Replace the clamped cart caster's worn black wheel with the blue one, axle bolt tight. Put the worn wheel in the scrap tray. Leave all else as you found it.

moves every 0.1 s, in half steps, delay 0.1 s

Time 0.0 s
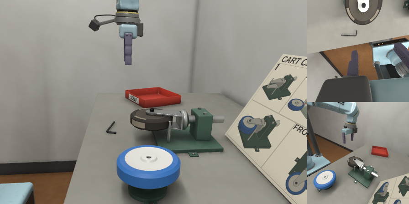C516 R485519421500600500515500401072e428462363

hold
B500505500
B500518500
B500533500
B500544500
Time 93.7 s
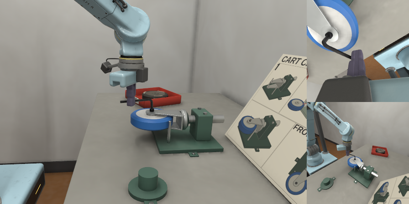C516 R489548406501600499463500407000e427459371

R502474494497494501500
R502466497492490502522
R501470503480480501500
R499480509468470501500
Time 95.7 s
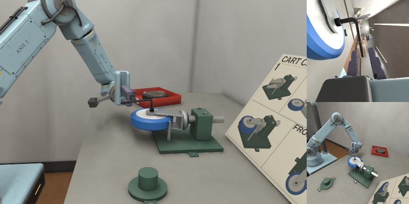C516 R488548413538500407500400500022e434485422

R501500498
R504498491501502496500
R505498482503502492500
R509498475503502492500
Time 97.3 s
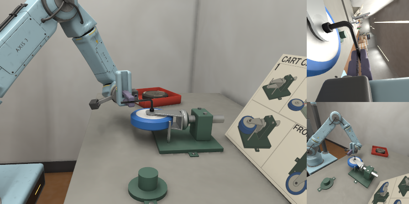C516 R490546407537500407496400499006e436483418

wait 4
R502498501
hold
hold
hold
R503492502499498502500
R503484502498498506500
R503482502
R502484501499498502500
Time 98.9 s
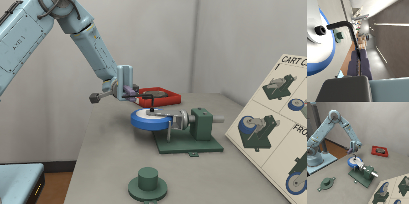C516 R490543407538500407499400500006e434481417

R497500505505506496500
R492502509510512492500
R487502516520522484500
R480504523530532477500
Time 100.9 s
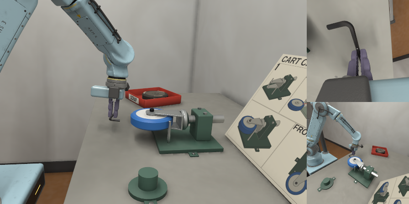C516 R472569438495600493400495504006e434468395

R499536504518510491500
R499524502511504495500
R500516500506500499500
hold
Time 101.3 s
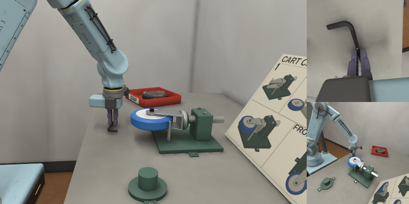C516 R472576439501600504401500511006e434468394

R501504498
hold
hold
R500502500500500500510
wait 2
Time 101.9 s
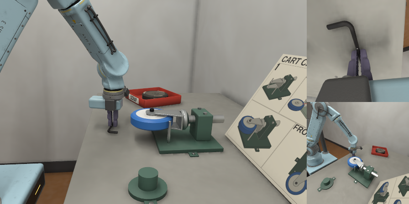C516 R472576439501600505401500511010e435468394

hold
R500498500
R501486498
R499468494
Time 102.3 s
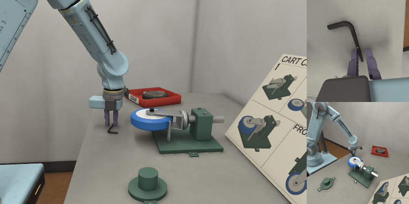C516 R472576439500600505401500511016e434468394

R492450487
R484434480500500500534
R477420470
R473416465
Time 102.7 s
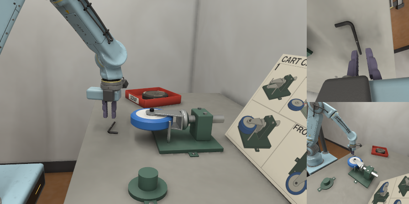C516 R471566437501600505401500511020e429463388

R472416462500500500500
R476426467
R482442476
R489466488
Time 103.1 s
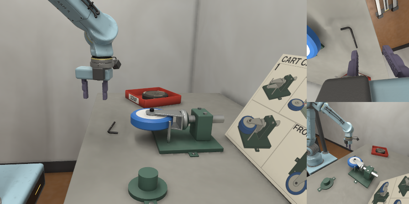C516 R465549429501600506401500511050e416457375

R494486494
hold
hold
hold
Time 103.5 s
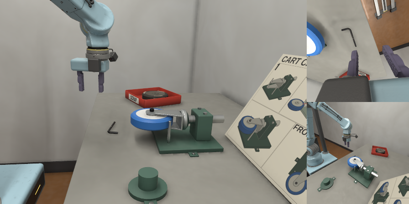C516 R463544427501600505401500511050e413456372

hold
hold
hold
hold
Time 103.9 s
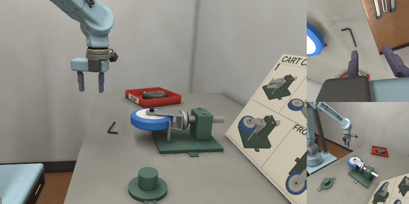C516 R463544427501600505401500511050e413456372

hold
hold
hold
hold
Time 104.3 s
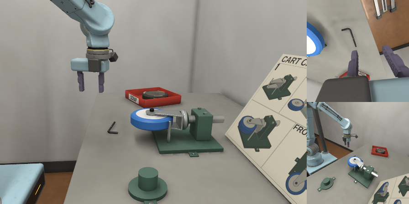C516 R463544427501600505401500511050e413456372

done
